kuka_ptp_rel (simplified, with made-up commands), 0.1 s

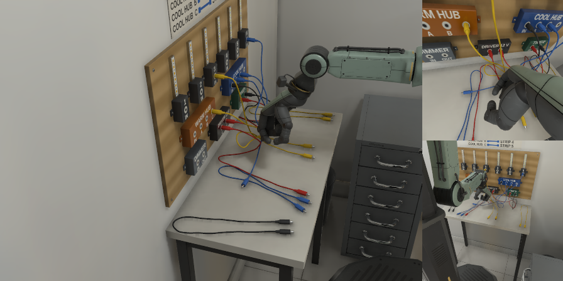R joints -24 -14 103 2 -64 46, 402 199 98, -23 41 -88, 92 -21 -34, 7, tips 22 38 129, 24 75 131, 8 52 90, -14 49 80. Torso joints 820. Base. Camera -223 1052 780, 61 -59 -53, -72 -69 -6

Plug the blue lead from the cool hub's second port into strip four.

PTP_REL {A1 -0.27, A2 0.88, A3 -3.15, A4 3.09, A5 4.84, A6 -7.69}
GRIP(7.5)
